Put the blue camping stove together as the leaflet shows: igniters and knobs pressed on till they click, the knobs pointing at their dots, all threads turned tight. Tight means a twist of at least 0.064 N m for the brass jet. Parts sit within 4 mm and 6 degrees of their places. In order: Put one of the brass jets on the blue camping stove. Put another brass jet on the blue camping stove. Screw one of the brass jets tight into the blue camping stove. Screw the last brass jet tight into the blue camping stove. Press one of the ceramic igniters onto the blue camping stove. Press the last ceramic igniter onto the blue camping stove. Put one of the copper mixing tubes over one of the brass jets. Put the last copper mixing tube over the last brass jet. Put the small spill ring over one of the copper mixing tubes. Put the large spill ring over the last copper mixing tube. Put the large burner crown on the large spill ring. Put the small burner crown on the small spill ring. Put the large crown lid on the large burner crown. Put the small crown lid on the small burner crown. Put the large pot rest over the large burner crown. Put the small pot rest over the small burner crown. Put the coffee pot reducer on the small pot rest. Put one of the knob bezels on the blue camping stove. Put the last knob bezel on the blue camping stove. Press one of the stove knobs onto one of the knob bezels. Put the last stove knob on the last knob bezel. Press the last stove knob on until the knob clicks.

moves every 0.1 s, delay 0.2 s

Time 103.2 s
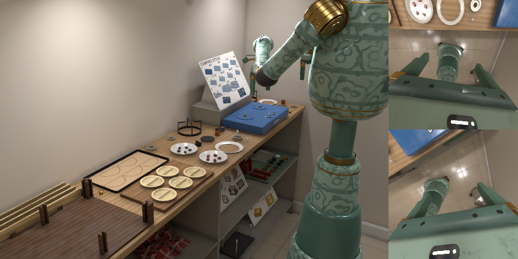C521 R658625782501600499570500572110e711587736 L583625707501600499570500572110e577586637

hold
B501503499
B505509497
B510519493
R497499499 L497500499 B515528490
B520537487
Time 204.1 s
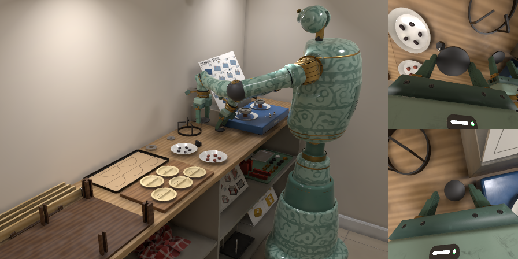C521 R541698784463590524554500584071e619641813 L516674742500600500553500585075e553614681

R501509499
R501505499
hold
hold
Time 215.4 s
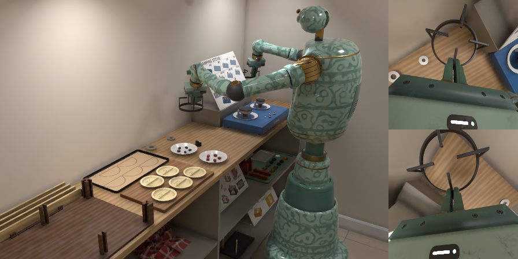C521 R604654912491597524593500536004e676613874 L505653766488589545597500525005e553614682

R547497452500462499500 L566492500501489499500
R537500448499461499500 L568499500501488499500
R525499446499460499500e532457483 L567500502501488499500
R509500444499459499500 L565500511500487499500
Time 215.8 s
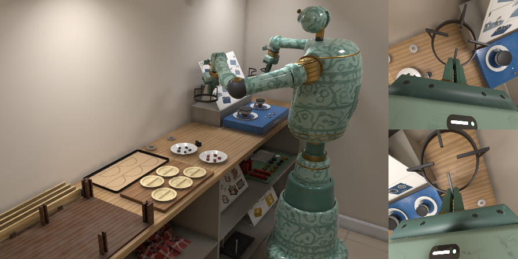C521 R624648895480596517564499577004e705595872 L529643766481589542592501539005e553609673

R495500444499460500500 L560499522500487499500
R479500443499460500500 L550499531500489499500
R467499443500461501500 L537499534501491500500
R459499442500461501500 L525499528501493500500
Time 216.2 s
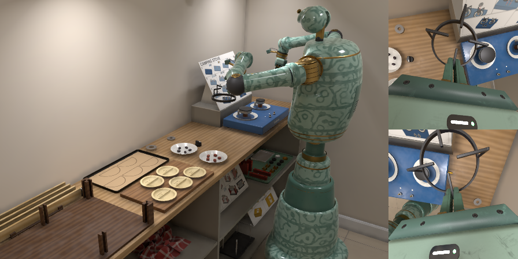C521 R629648872476597503512500599004e713584868 L555643770474589538583500556005e552606680

R457499446499464501500e441556513 L515499518501496500500
R460501450499468501500e438547506 L508499509
R467503459500474501500
R480509473500483501500 L501499499
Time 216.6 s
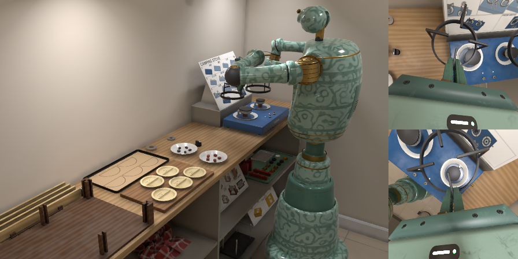C521 R614648849478597489457501590004e694605874 L567642782470589535576500564005e551601698

R491513487500492501500
R499510496
R501503499
R501499500499500501500
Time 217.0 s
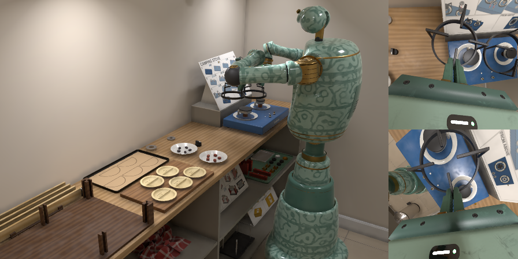C521 R604652837482597484435501576004e679615873 L567643783470588536576500564005e552601699

R500499500
hold
hold
hold
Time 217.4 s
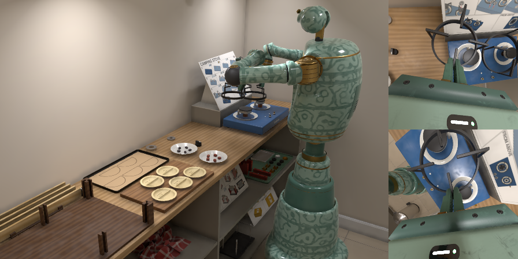C521 R604653837481597483435501576004e680616873 L567643783470588536577500564005e552602699

B500500496
B500502486
B499504471
B499506456
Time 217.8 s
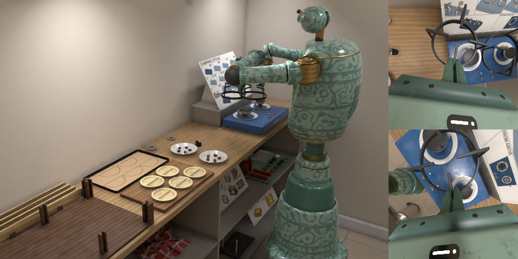C521 R605653837481597483435501576004e680616873 L567643783470588536577500564005e551602699

B499507444
B499509434
B498510428
B499510425
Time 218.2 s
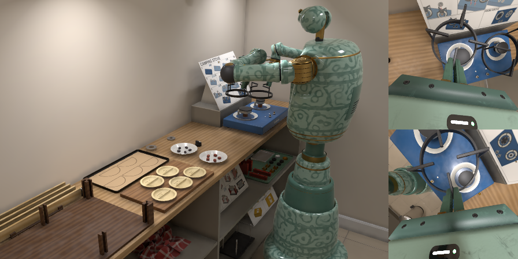C521 R618653842479597486446501584004e695616868 L574643794475588540585500553005e547602710

B499509428
L500499500 B499509431
B499508440
B499506452
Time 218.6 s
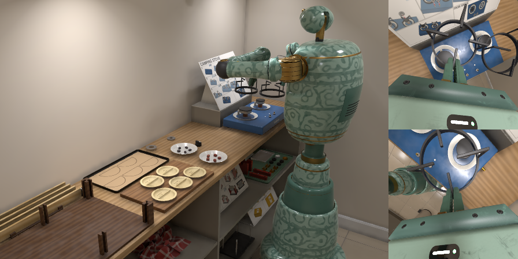C521 R640653845476597491465501594004e720616855 L586643808484588544594500534005e542601732

B499504466
B499503481
hold
hold
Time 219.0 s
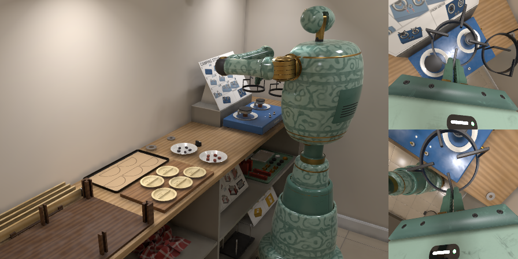C521 R653653845475597494478501597004e736616843 L595643815490588546598500521005e542602747

hold
hold
hold
R509499503 L505499506
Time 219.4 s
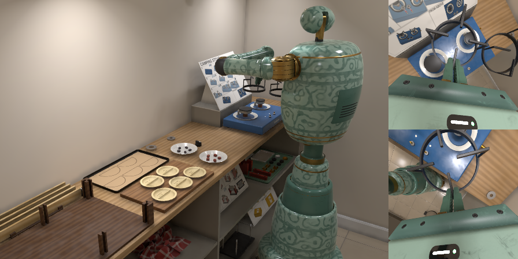C521 R653653845475597494478501598004e737616842 L595643815490588546598500521005e542602748

R519499507 L511499515
R534501514 L520499526
R544505518 L526501535
R540518517 L528513539
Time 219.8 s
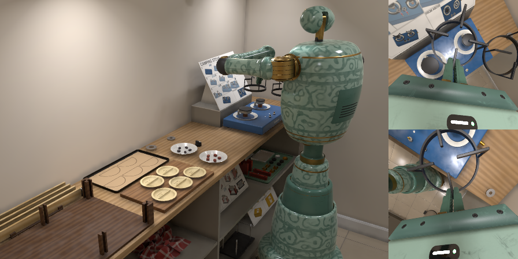C521 R658653847475597494478501598004e740614840 L598643819490589545598500521005e544601751

R529531512 L526527536501499500500
R515531506 L516538523
R505523502 L507542510
R500511499 L502541501
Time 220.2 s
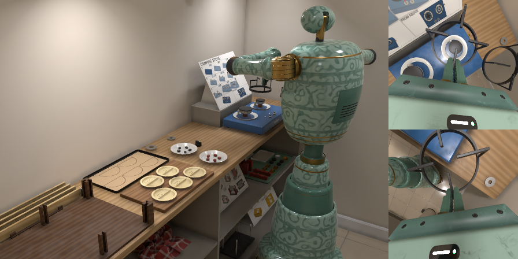C521 R673662854475597494478501598004e753606833 L608650834490589545598500522005e557605763

L500538498
L500531499
R500499499 L500522499
L500510499
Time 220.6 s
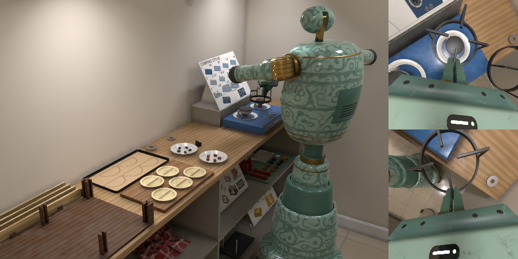C521 R673667854475597494478500598004e754606832 L609667835490589545598500522005e560616763

hold
L499499499501500500500
hold
hold
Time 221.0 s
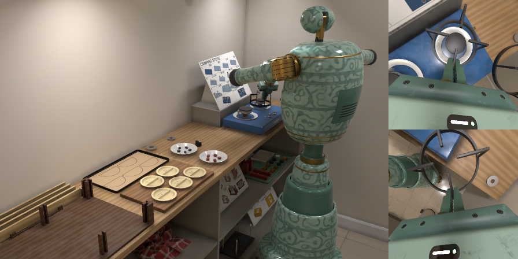C521 R673667854475597494478500598004e754606832 L609671836490588545598500522005e561620762

L501504499500500500500
L502509498499500500500
L502511498
L501509499
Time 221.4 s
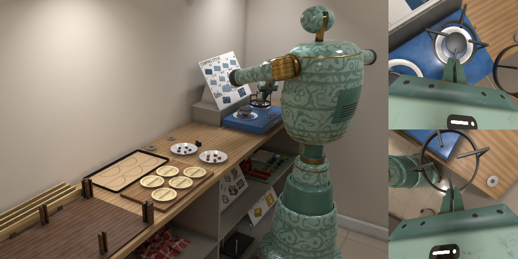C521 R673667854475597494478501598004e754606832 L609673835490588545598500522005e561620762

L500507500
L500506500
hold
hold
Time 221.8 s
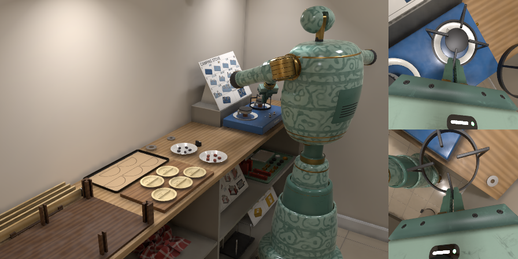C521 R673667854475597494478501598004e754606832 L609677835490589545598500522005e562622761

hold
L500500499500500500516
hold
hold
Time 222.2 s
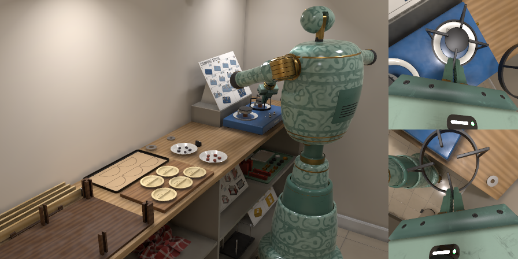C521 R673667854475597494478501598004e754606832 L610677835490589545598500522007e562623761

hold
R500498500 L500498500
R499491499 L499490499500499500500
R497483498 L496482495500498500540
R488476493 L486479483499496500540
R476474486 L474481470499493499532
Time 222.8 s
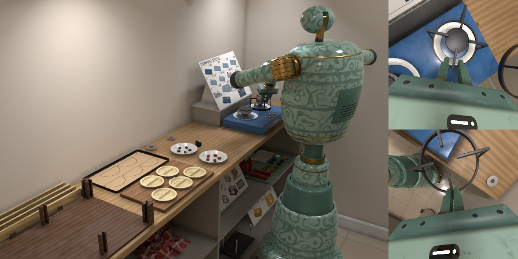C521 R673666854475597494478501598004e754606832 L609676835490589545597500522021e562622761

R460482478 L462489458499490499500
R449493472 L454496451500488500500
R443498468 L451500446499486500500
R443498468 L451501445499486500500
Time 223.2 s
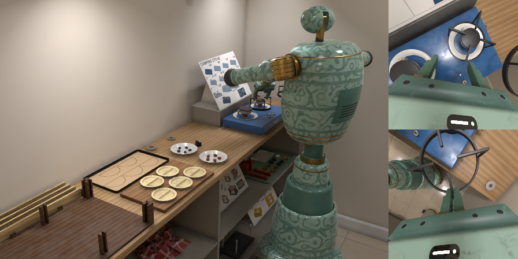C521 R664657849475597494478500598004e747611836 L600669824487589543595499531070e552618754

R444498468 L452501446499486500500
R444499468 L451501446499486500500
R444499468e435513508 L450501447499486500500
R445499469e435511502 L449501449499486500500
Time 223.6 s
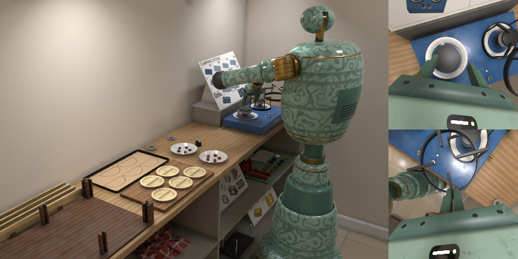C521 R641657836476597494478500598004e723622845 L580669802479589540587499549070e537616733

R445499469e437506498 L447500452499486500500
R445500468e437504493 L444500454499486500500
R446505469e440506486 L442500457499486500500
R450512471e447511480 L440500459499486500500
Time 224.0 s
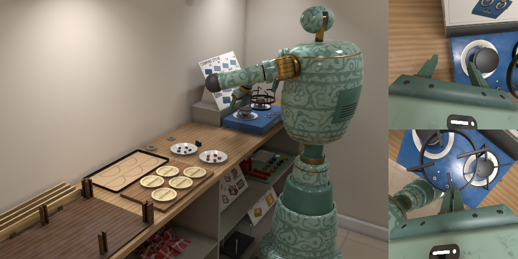C521 R617657822476597494478500598004e696626847 L559669781472589534576499565070e529612707

R464523479e466518479 L439500463499487500500
R478532488e484524480 L438500465499486500500
R491530496e497522485 L438500467499486500500
R498522499e503516491 L437499468500486500500
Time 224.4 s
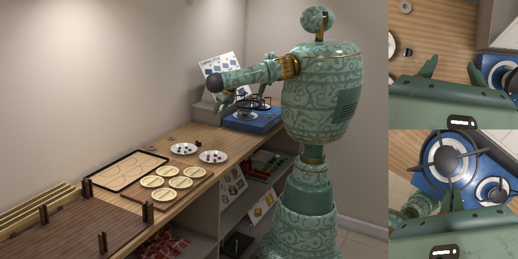C521 R597663811476597495478500598004e674630839 L535669764466590527562500578070e530605682

R501512501e503508496 L436499468500487500500
R501504501500500500500e502503498 L437499468500487500500
L437499468500487500500
L437499468500486500500
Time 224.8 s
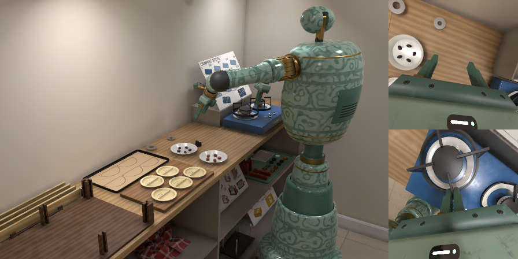C521 R595672809476597494478500598004e674637835 L508669750462590520546500589070e534600669

L437500468499486500500
L438500468499487500500
L438504469500487500500
L441510470500487500500
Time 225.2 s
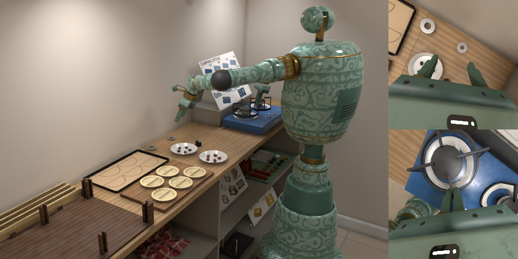C521 R595672810476597494478500598004e674637835 L482669736460591511527500596070e535599667

L448525474500489500500
L458540480500491501500
L473549488499494501500
L487549494499497501500
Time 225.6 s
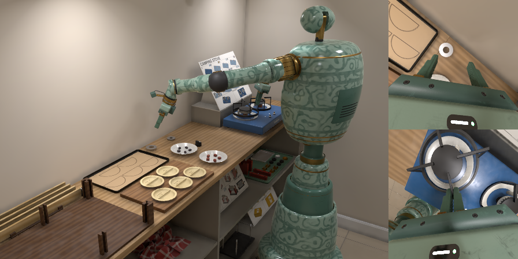C521 R595672810476597494478500598004e674637835 L457675723459591504510500600070e532603675

L497539499e499518522
L501527501
L501513502
hold
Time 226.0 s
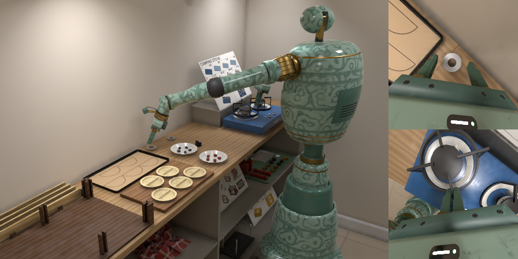C521 R595672810476597494478500598004e674637835 L450693719459591501504500600070e531613687

hold
hold
hold
hold
hold
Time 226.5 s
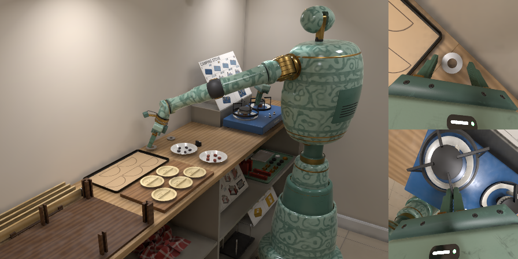C521 R595672810476597494478500598004e674637835 L450697719458591501504500600070e531614689

L501499501
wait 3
R501504498 L501505499
R502509497 L501510498
R501510498 L502512498
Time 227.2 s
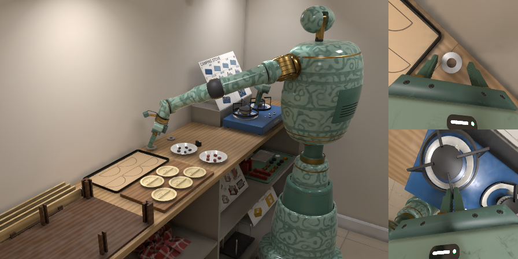C521 R595672810476597494478500598004e674637835 L450697720458591501504500600070e531614689

R500508499 L501510498
R500507499 L501507500
R501506500 L500504500
hold
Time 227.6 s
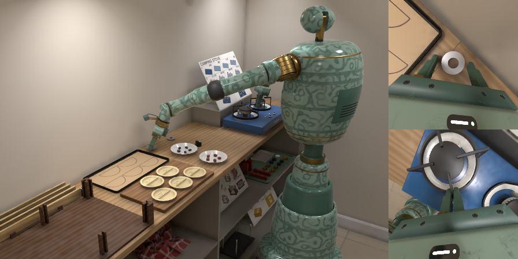C521 R595676809476597494478500598004e675639834 L450701719458591501504500600070e531617691

hold
hold
L501500500500500500475
hold
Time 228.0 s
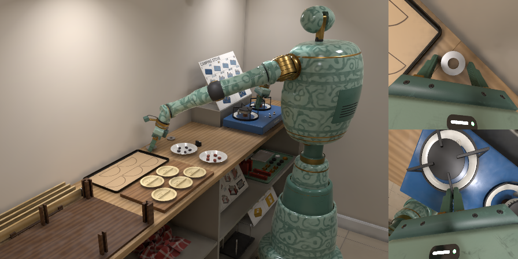C521 R595678809476597494478500598004e676640833 L450703719458591501504500600070e531618692

hold
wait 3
R500500499500500500515 L500499499500500500490
hold
hold
